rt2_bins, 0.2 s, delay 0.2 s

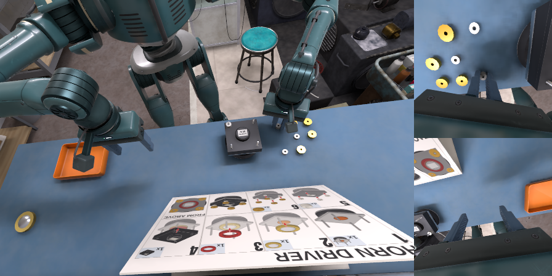R 428 -190 164, -1 0 -100, -34 -94 1, 72. L 476 215 14, 0 0 -100, -68 -73 0, 14. Base. Camera 705 -56 587, -45 8 -89, 41 90 -13

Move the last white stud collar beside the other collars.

0 128 128 128 128 128 128 88 128 128 129 128 128 128 192 128 128 128
